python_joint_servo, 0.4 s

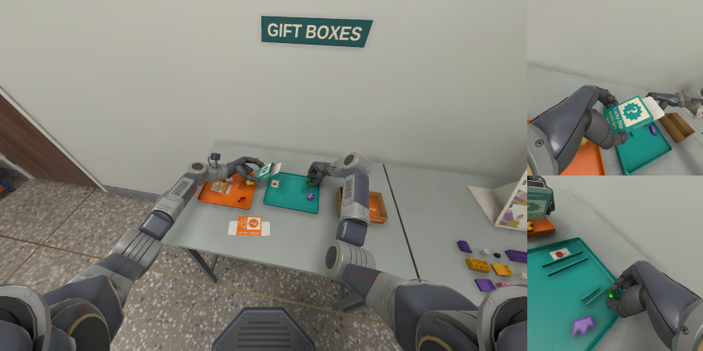R joints 1 38 19 60 19 -72 -30, 628 -203 18, -7 25 -97, 97 25 -1, 6, tips 16 32 124, 16 62 125, 6 44 72, -10 40 64, -22 39 58. L joints 22 46 -52 44 112 -53 -17, 618 16 84, -23 -89 -39, -97 26 -2, 51, tips 15 -13 124, 23 -79 125, 6 -79 125, -10 -43 56, -22 -41 51. Torso joints 590. Base. Head 0 49. Camera 112 0 648, 66 0 -75, 0 -100 0
right.servo_j([0.011, 0.671, 0.336, 1.043, 0.335, -1.252, -0.522])
right.gripper.move(0.006)
right.move_thumb(0.016, 0.032, 0.124)
right.move_index(0.016, 0.062, 0.125)
right.move_middle(0.006, 0.044, 0.072)
right.move_ring(-0.010, 0.040, 0.064)
right.move_little(-0.022, 0.039, 0.058)
left.servo_j([0.391, 0.802, -0.900, 0.760, 1.957, -0.923, -0.296])
left.gripper.move(0.051)
left.move_thumb(0.015, -0.013, 0.124)
left.move_index(0.023, -0.079, 0.125)
left.move_middle(0.006, -0.079, 0.125)
left.move_ring(-0.010, -0.043, 0.056)
left.move_little(-0.022, -0.041, 0.051)
torso.move(0.590)
base.move(0.000, 0.000, 0.000)
head.move(0.001, 0.849)

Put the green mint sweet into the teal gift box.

right.servo_j([-0.001, 0.664, 0.329, 1.081, 0.314, -1.264, -0.494])
right.gripper.move(0.002)
right.move_thumb(0.016, 0.035, 0.123)
right.move_index(0.016, 0.060, 0.125)
right.move_middle(0.006, 0.044, 0.071)
right.move_ring(-0.010, 0.040, 0.063)
right.move_little(-0.021, 0.039, 0.058)
left.gripper.move(0.036)
left.move_thumb(0.017, -0.045, 0.117)
left.move_index(0.022, -0.065, 0.123)
left.move_middle(0.006, -0.061, 0.120)
left.move_ring(-0.010, -0.043, 0.057)
head.move(0.003, 0.849)
